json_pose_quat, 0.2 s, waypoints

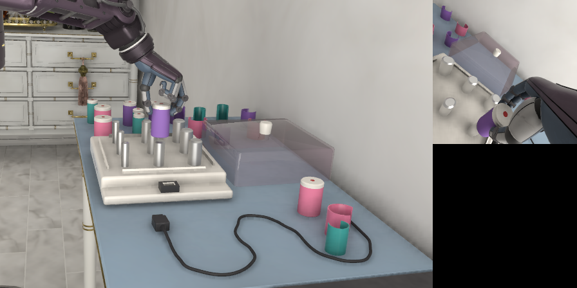R 500 -196 153, -1 4 -100, 97 26 0, 28, tips 13 17 104, 20 58 105, 5 57 105, -8 36 47, -18 35 43. Base. Camera 580 -1242 418, 3 95 -30, 100 -1 7
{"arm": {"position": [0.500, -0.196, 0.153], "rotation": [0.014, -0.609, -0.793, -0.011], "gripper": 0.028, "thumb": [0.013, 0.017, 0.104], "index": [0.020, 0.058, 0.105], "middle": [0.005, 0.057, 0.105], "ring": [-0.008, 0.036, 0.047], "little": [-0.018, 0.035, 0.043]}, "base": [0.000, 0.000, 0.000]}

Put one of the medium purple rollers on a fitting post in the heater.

{"arm": {"position": [0.501, -0.197, 0.143], "rotation": [0.023, -0.608, -0.793, -0.021], "gripper": 0.013, "thumb": [0.013, 0.030, 0.102], "index": [0.020, 0.053, 0.104], "middle": [0.005, 0.051, 0.103], "little": [-0.018, 0.034, 0.043]}}
